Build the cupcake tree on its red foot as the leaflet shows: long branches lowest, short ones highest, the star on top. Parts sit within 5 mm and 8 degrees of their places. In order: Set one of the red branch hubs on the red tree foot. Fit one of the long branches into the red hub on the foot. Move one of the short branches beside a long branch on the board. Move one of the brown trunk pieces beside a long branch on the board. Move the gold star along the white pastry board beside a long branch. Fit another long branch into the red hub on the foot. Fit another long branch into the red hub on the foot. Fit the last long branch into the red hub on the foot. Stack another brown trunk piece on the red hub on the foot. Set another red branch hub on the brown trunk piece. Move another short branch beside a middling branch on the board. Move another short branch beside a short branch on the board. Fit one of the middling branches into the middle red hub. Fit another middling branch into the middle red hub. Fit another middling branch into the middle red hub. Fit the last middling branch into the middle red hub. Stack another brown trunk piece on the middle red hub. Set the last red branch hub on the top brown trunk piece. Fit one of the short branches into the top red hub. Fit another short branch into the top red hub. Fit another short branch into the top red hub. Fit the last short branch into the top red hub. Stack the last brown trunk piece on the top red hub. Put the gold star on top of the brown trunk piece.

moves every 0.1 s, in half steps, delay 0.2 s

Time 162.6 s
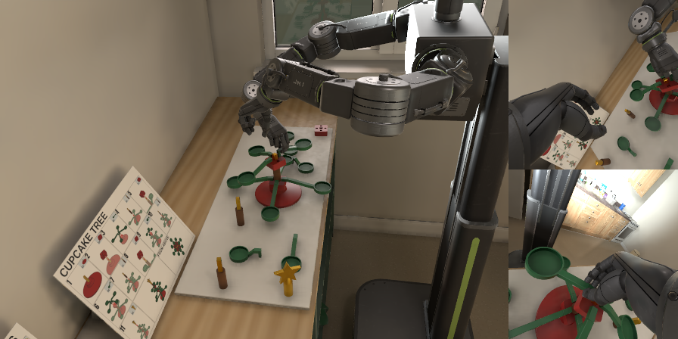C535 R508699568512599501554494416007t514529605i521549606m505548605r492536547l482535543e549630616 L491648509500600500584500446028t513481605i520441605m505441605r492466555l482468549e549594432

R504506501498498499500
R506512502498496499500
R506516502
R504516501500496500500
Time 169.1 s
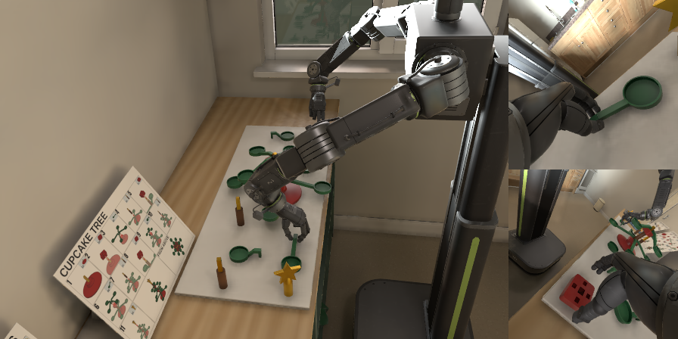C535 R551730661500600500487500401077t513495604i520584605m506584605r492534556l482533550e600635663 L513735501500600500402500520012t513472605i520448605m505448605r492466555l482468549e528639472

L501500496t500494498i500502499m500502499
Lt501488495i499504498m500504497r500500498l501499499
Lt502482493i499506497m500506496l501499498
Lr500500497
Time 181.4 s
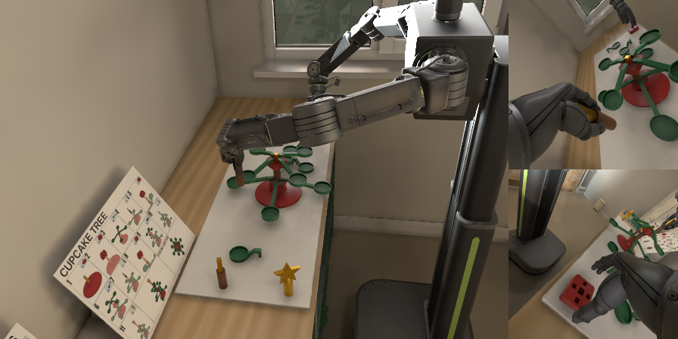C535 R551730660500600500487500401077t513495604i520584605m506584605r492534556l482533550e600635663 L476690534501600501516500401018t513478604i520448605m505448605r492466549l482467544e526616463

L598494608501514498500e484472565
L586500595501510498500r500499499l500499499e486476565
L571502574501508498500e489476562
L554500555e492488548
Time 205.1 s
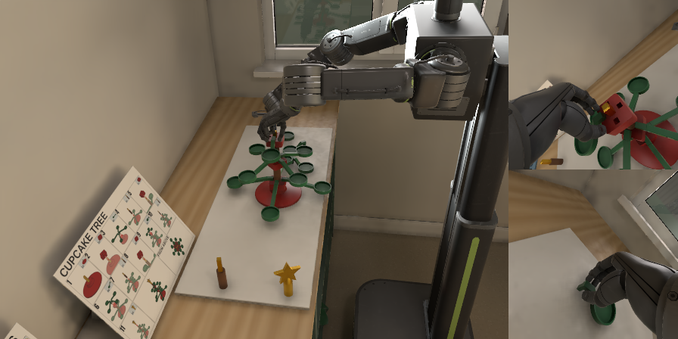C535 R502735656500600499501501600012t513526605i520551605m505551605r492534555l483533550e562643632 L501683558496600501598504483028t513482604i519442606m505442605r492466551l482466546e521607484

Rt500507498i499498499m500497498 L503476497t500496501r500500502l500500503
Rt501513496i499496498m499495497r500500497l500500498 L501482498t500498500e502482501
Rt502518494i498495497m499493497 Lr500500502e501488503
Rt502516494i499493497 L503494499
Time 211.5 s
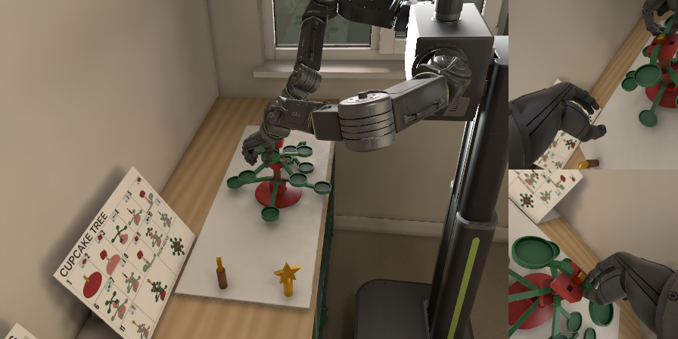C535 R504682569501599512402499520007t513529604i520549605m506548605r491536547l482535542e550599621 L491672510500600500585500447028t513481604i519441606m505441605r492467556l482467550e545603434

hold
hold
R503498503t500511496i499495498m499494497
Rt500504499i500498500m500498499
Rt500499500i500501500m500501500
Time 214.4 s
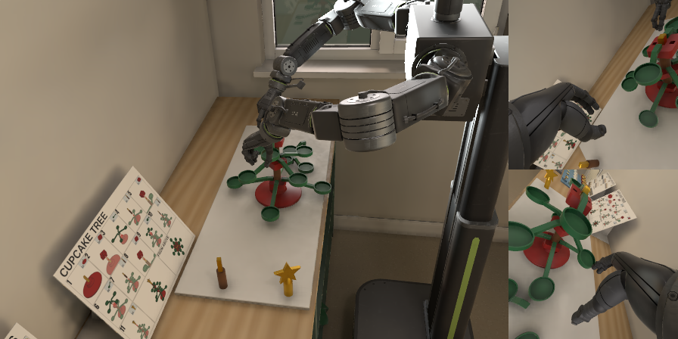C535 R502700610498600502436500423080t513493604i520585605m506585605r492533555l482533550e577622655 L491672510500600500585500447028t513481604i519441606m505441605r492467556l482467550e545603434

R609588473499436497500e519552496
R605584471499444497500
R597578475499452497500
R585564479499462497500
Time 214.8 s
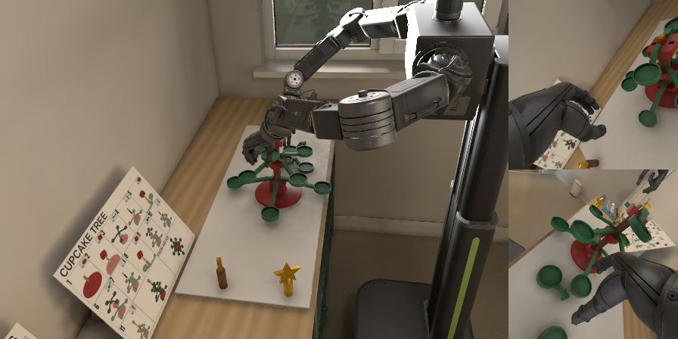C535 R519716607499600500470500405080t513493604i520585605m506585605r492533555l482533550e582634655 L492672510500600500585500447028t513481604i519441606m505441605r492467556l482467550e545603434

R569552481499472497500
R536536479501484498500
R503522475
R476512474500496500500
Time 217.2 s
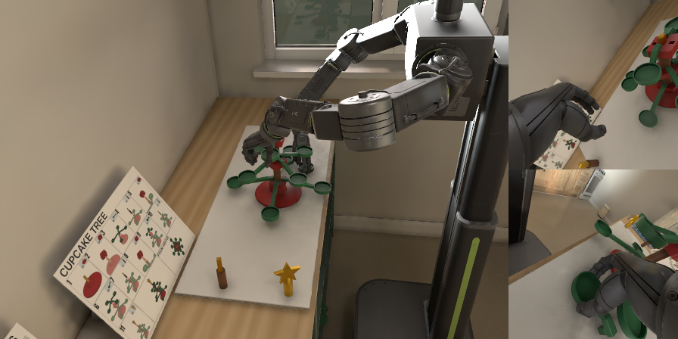C535 R530739598500600500498500400054t513506604i520572605m506573605r492533555l482533550e579648646 L492672510500600500585500447028t513481604i519441606m505441605r492467556l482467550e545603434

Rt501518499i499494500m500492499r500500497l501500498
hold
R503500499i499492500m500492499r500500498l501500498
Rr500500498l501500498
Rr500500498
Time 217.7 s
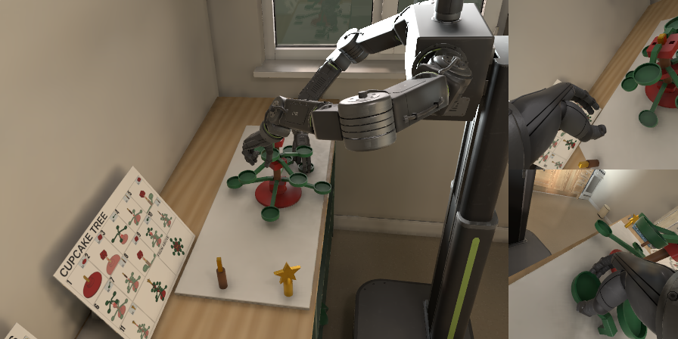C535 R530739598500600500498500400051t513508605i520571606m505571605r492534552l483533547e579648646 L492672510500600500585500447028t513481604i519441606m505441605r492467556l482467550e545603434

R501500496r500500498l500500498
hold
Rr500500498l500500498
hold
R503500499
Rr500501498l500501499
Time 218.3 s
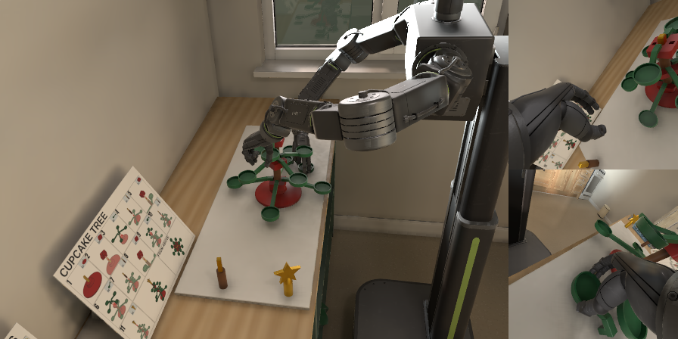C535 R530739598500600500498500400051t513507605i520571606m505571605r492533550l482533545e579648646 L492672510500600500585500447028t513481604i519441606m505441605r492467556l482467550e545603434

hold
R503494499
R502482501
R505476508
R510480519
R520488520501502503500
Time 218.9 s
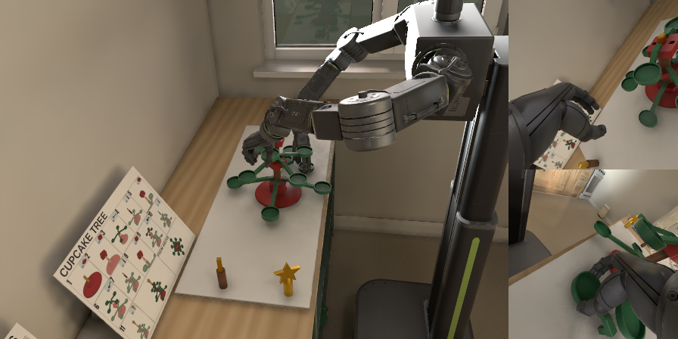C535 R530738598500600500498500400051t513507605i520571606m505571605r492534548l482534544e579648647 L491672510500600500585500447028t513481604i519441606m505441605r492467556l482467550e545603434

R534496511503502503500
R544500497503502503500
R544500491503502503500
R536500490503500503500
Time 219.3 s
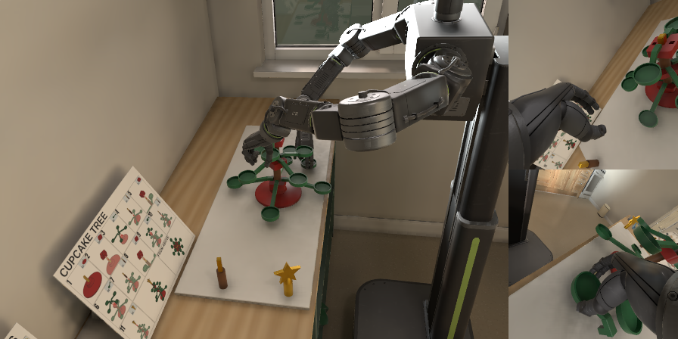C535 R534736600499600501497501400051t513507605i520571606m505571605r492534548l482534544e583645651 L492672510500600500585500447028t513481604i519441606m505441605r492467556l482467550e545603434

R522500493
hold
hold
hold
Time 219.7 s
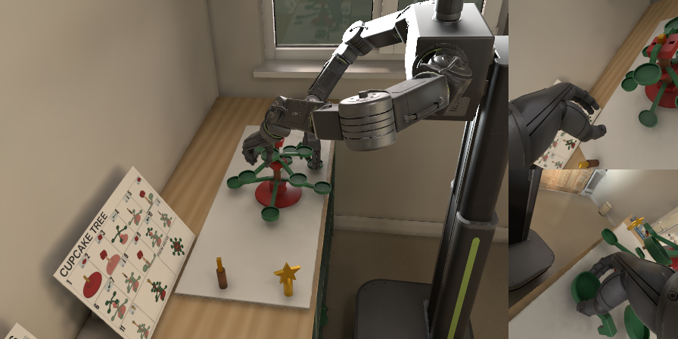C535 R538736599497600502496502400051t513507605i520571606m505571605r492534548l482534544e585644652 L492672510500600500585500447028t513481604i519441606m505441605r492467556l482467550e545603434

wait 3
R502498501
hold
hold
R501502503499502497500
R501506503495504496500
R499510502
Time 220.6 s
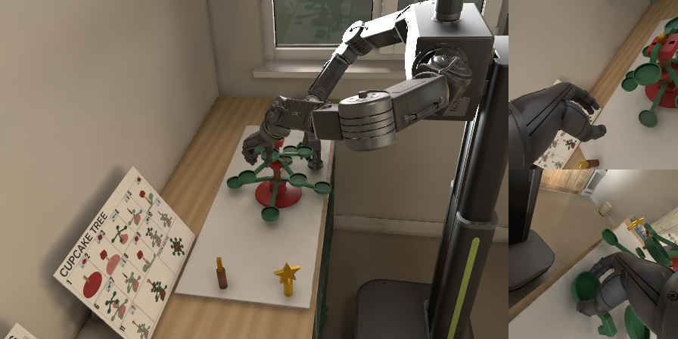C535 R538736599498600502497502400051t513507605i520571606m505571605r492534548l482534544e585644653 L492672510500600500585500447028t513481604i519441606m505441605r492467556l482467550e545603434

R500512500497502497500e493508491
R502512501
hold
R502504501
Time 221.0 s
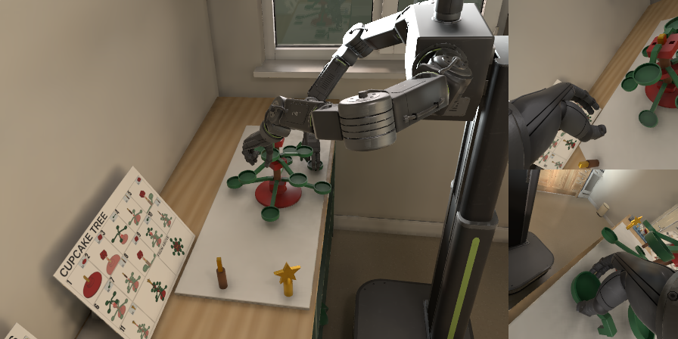C535 R538738600500600500495500400051t513507605i520571606m505571605r492534548l482534544e585646652 L492672510500600500585500447028t513481604i519441606m505441605r492467556l482467550e545603434

hold
hold
hold
R503498499t500508500i500496500m500496500r500501500
R503496499t500499500i500499500m500499500r500500499
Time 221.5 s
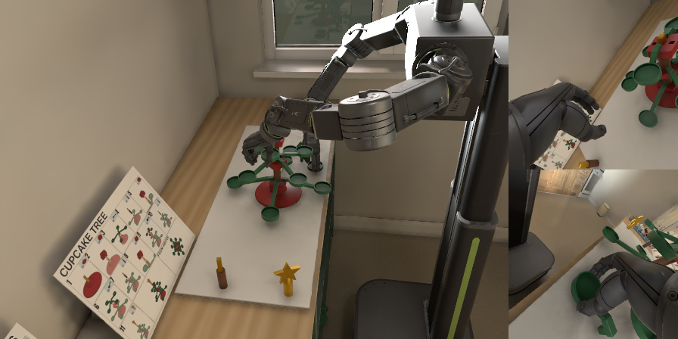C535 R538739600500600500495500400051t513507605i520571606m505571605r492534548l482534544e584646651 L492672510500600500585500447028t513481604i519441606m505441605r492467556l482467550e545603434

Ri500501500m500501500r500499500
Rt500499500i500502500m500502500r500499500
Rt500499500i500503500m500503500
Rt500498500i500503500m500503500
Rt500492500i500508500m500508500r500500502l500500502
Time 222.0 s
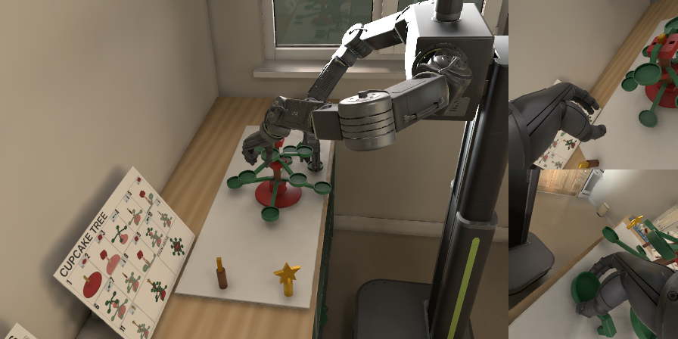C535 R538739599500600500495500400055t513505605i520572606m505572605r492534548l482534544e584646651 L492672510500600500585500447028t513481604i519441606m505441605r492467556l482467550e545603434

Rr500501504l500499503
R500498500t500501500i500500499m500498500r500500507l500499506 L503500499t500501500i500499500m500498500
R500484500t500510500i500491500m500489500 L495508490500494500500t500507500i500493500m500492500
R499464502i500490500 L486520475500486500500t500512500i500487500m500487500
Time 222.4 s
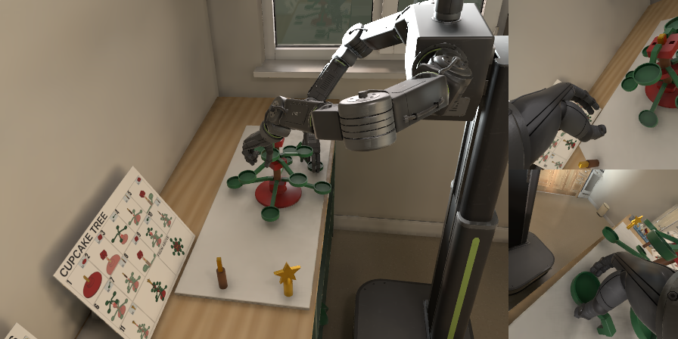C535 R538738599500600500495500400070t512498605i520580606m505580606r492534550l482533546e584646651 L492672510500600500585500447028t513481604i519441606m505441605r492467556l482467550e545603434

R493456508500514500500t500510500i500488500m500489500 L470538455500470500500t500514500i500486500m500487500
R484460515500532500500t500509500i500495500m500495500 L459552438500454500500
R474470524500556500500t500502500i500496500m500495500e516472521 L452564424500438500500
R467476530500574500500t500502500i500497500e513464522 L448568418499426502500
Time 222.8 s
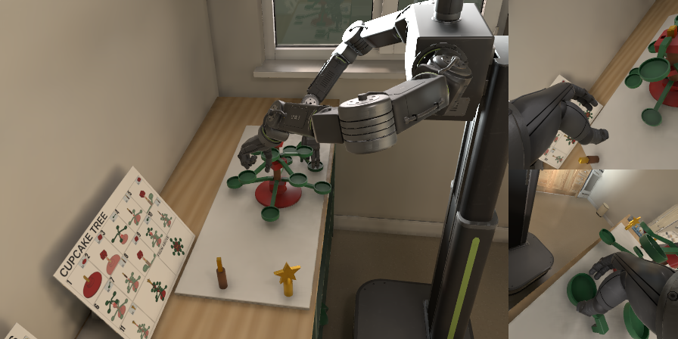C535 R537734600500600500493500400048t513508605i520569606m505568606r492534555l482533550e585643653 L489675507500600500588500453049t513491604i520429606m505430606r492467556l482467550e545605434

R466480532499580502500m500498499e502458518 L446570417499416502500m500499500
R469482531499574502500t500506499i499496499m500496499r500500499l500500499e491456512 L446570417499412502500
R474484524497558501500t500503500i500499500m500500499r500500501l500500501e489464507 L447568420499410502500
R480486518497544501500m500501500e494476504 L448568418497410501500
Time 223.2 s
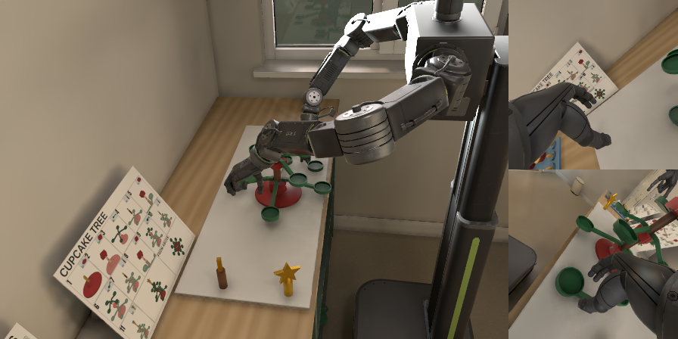C535 R532730605501600501458501409039t513512605i520564606m505564606r492534555l482533550e587637657 L480686494501600500600499490058t513496604i520425606m505426605r492467556l482467550e543610435

R487490512t500499500i500501500l500500501 L448568418497414501500
R493494506500514500500 L449568421497420501500
L453562427499432504500
R503498499 L458556435499444504500
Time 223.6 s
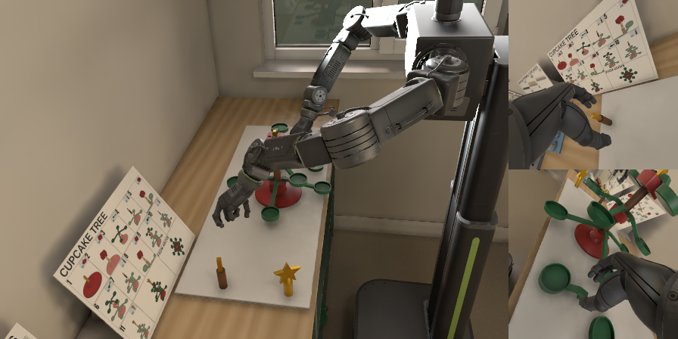C535 R528728608500600500434500425036t513515605i520563606m505563605r492534556l482533550e586632658 L471698480501600500592499540059t513496604i520425606m505425605r492467556l482467550e538616441

L467544447499458502500
L474534460497472501500
L484520475497484501500e485514529
hold
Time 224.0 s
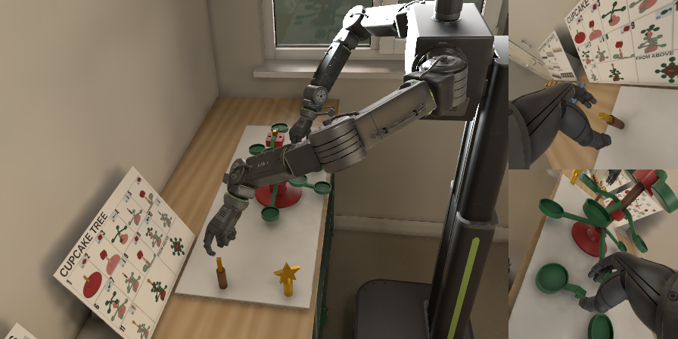C535 R528728609500600500432500427036t513515605i520563605m505564605r492534556l482533550e586632658 L463709468501600500571499570059t513496604i520425606m505425605r492467556l482467550e533624449

hold
hold
hold
hold
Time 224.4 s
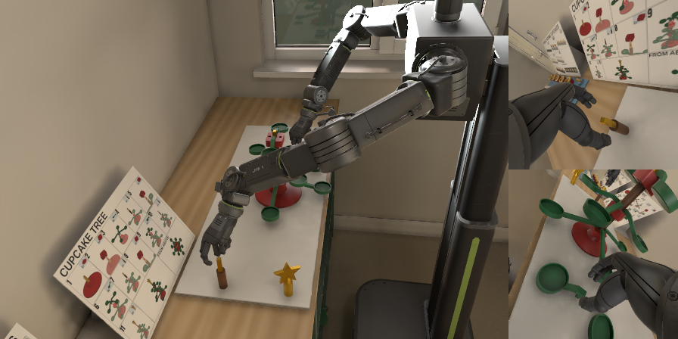C535 R528728609500600500432500427036t513515605i520563605m505564605r492534556l482533550e586632658 L461711466500600499568500574059t513496604i520425606m505425605r492467556l482467550e532625451

R503508499t500502500i500499500m500499500
R504518500500498500500t500506500i500495500m500496500e504522495
R504528500e507532492
R506532500t500505500i500496500m500496500
R504530500t500504500i500496500m500496500
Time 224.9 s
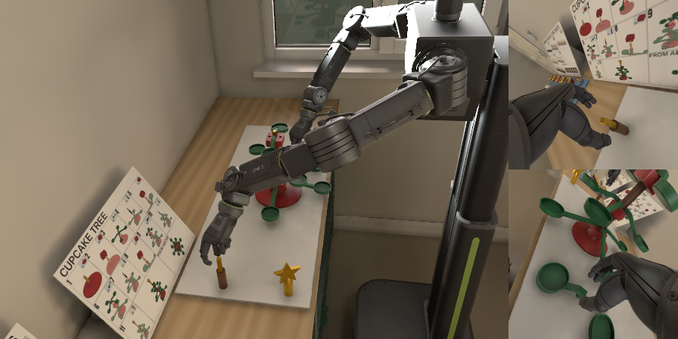C535 R528729609500600500432500426034t513516605i520562605m505563605r492534556l482533550e586633658 L461711466500600499568501574059t513496604i520425606m505425605r492467556l482467550e532625451

R504522500t500504500i500496500m500496500
R503512499t500504500i500496500m500496500
R503506499t500504500i500496500m500496500
Rt500504500i500496500m500496500
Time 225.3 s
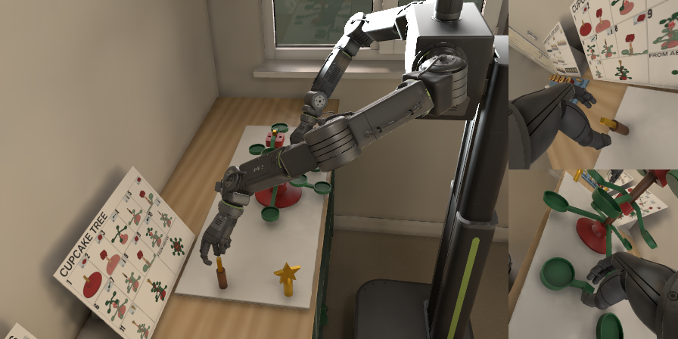C535 R528734609500600500433500426022t513522605i520556605m505557605r492534556l482533550e587638656 L461711466500600499568501574059t513496604i520425606m505425605r492467556l482467550e532624451

Rt500504500i500496500m500496500
Rt500505500i500495500m500496500
Rt500505500i500495500m500496500
Rt500503500i500499500m500495500
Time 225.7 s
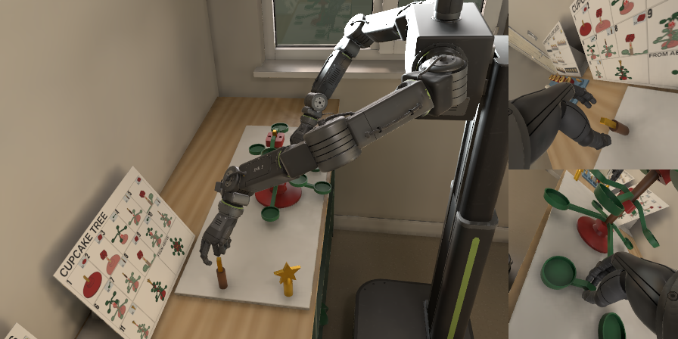C535 R528735609500600500433500426013t513527605i520552605m505553605r492534556l482533550e587639656 L461711466500600499568501574059t513496604i520425606m505425605r492467556l482467550e532624451

Ri500498499m500499500
Rt500508497i499496498m500498498r500500499l501500499
Rt501514495i499493498m499496497r500500497l501500498
R503486499t501517494i498492498m499494497
R503464499500498500500t502515494m499493497l501500498
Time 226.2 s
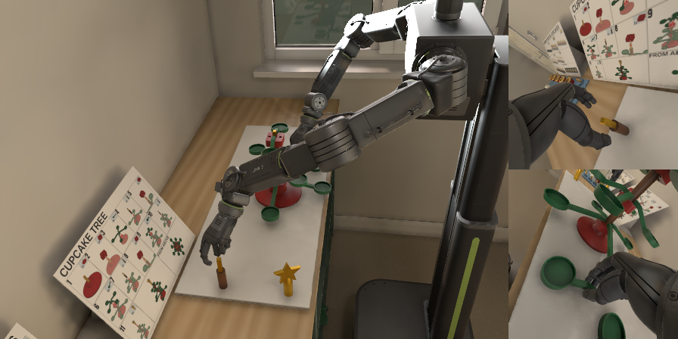C535 R528735609500600500433500426009t513529605i520550605m506550605r492534555l482533550e587639656 L461711466500600499568501574059t513496604i520425606m505425605r492467556l482467550e532624451

R503432499500496500500i498492497r500500498l501500498
R503398497500490500500t502514495i499491497r500500498
R507370488500484500500r500500498l500500498
R511352470500478500500e525426529
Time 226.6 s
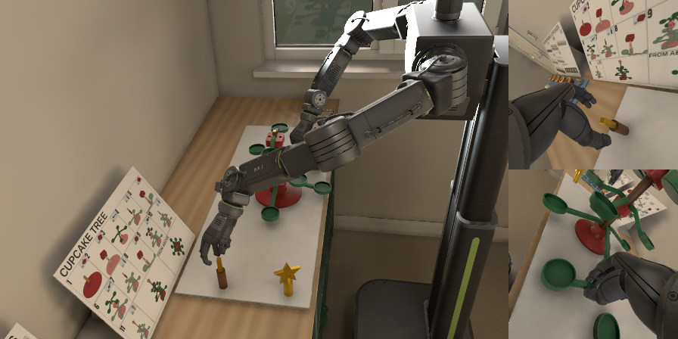C535 R528730609500600500433500425008t513530604i519550606m505550605r492534553l483533548e587635657 L461711466500600499568501574059t513496604i520425606m505425605r492467556l482467550e532624451

R518350447501476498500r499500498l500500498
R526360420501472498500
R529378395499470497500
R528396376499468497500r500501498l500501498
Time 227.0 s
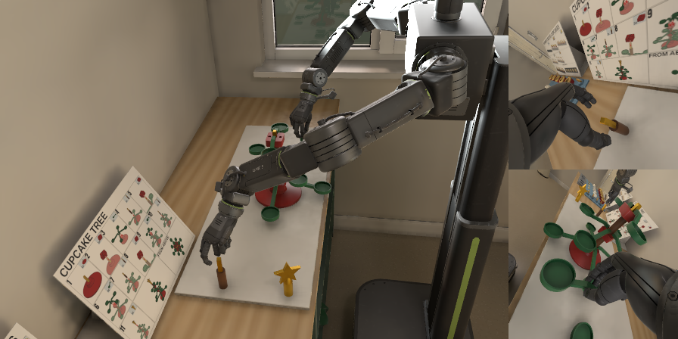C535 R530705604500600500443500418008t512530604i520549606m505550605r492533550l483533546e592622663 L461711466500600499568501574059t513496604i520425606m505425605r492467556l482467550e532625451

R507406368499468497500e422466464
R479410370501468496500
R446414383501470498500
R418420401501472498500
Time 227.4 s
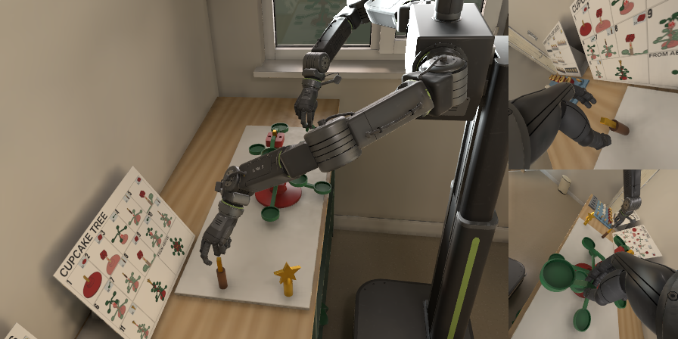C535 R533689587500600500456501410008t512530604i520549606m505550605r492534549l482534544e586618660 L461711466500600499568501574059t513496604i520425606m505425605r492467556l482467550e532625451

R407434418498476499500r500501499l500501499
R407450435498482499500
R424474452498488499500
R448498468499492502500
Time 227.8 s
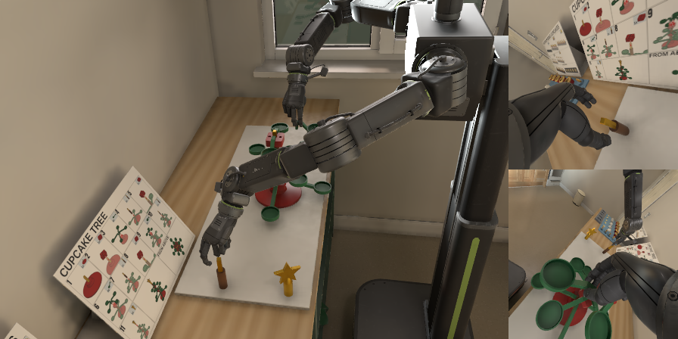C535 R521676569502600502472502404008t512530604i520549606m505550605r492534548l482534543e568613649 L461711466500600499568500574059t513496604i520425606m505425605r492467556l482467550e532625451

R470512482
hold
hold
L504498501
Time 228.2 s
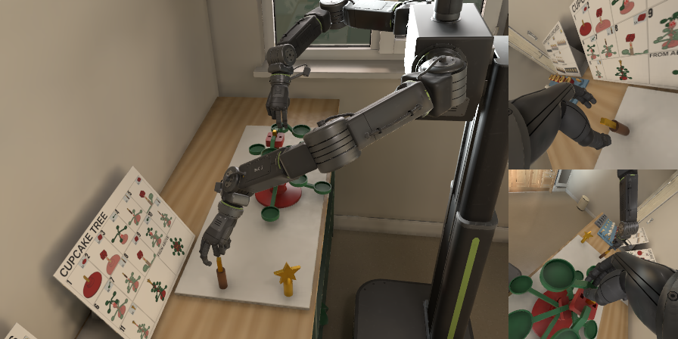C535 R510674562502600502478502403008t512530604i520549606m505550605r492535547l482535543e560615640 L461711466500600499568500574059t513496604i520425606m505425605r492467556l482467550e532625451

hold
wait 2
R502506505493502495500
R502512507488506493500e506516507
R503516508488506493500
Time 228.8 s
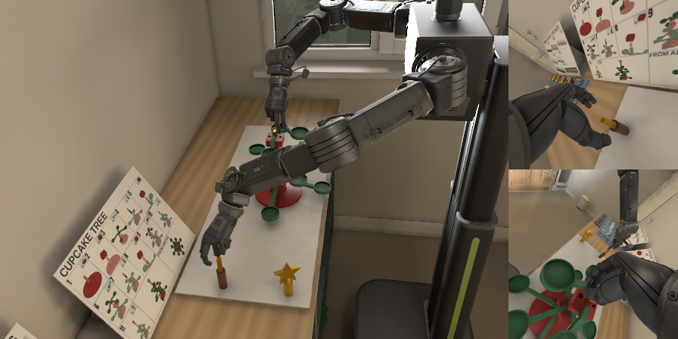C535 R509675562501600501478502403008t512530604i520549606m505550605r492535547l482535543e560615639 L461711466500600499568500574059t513496604i520425606m505425605r492467556l482467550e532625451

R502516505
R504516501
R504516501
R504512500
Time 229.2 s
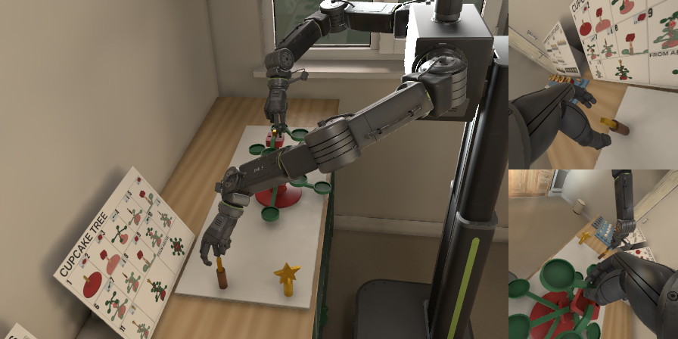C535 R509677563505600496475497403008t512530604i520549606m505550605r492535547l482535543e561618640 L461711466500600499568500574059t513496604i520425606m505425605r492467556l482467550e532625451

R504508501
R504504501
hold
Ri498491496m500494498r499501500
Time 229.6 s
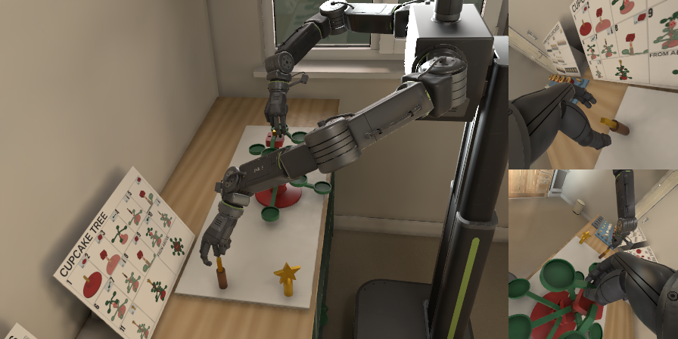C535 R509679563505600495475497403008t512530604i520549606m505550605r492535547l482535543e561619640 L461711466500600499568500574059t513496604i520425606m505425605r492467556l482467550e532625451

hold
hold
R502506501
R502512501
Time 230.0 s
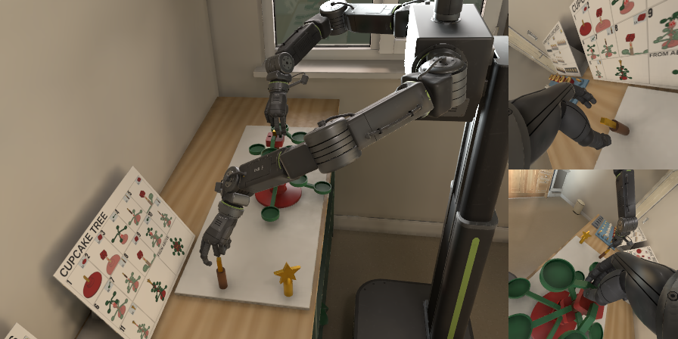C535 R509680563505600495475497403007t512530604i520549605m505550605r491536547l482535543e561619640 L461711466500600499568500574059t513496604i520425606m505425605r492467556l482467550e532625451

R502516501
R502516501
R504512501
hold
